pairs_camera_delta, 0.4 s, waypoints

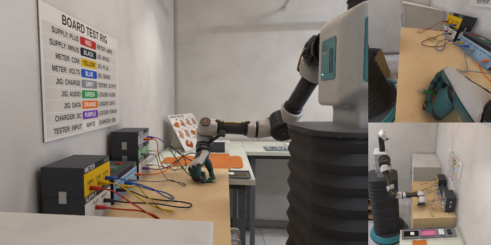R 93 237 1190, 33 92 -22, -67 6 -74, 1, tips 18 33 105, 19 55 107, 6 43 74, -10 40 66, -22 39 60. Base. Camera 1198, -1 -100 -8

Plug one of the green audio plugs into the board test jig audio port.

position x=+2 y=+3 z=+1 rotation rx=+0.0 ry=+0.1 rz=-0.2 grip=-1 thumb thumb_x=+0 thumb_y=+10 thumb_z=-4 index index_x=+1 index_y=-7 index_z=-4 middle middle_x=+0 middle_y=+0 middle_z=-5 ring ring_x=+0 ring_y=+1 ring_z=-5 little little_x=+2 little_y=+1 little_z=-4 | base forward=+0 left=+0 turn_left=+0.0
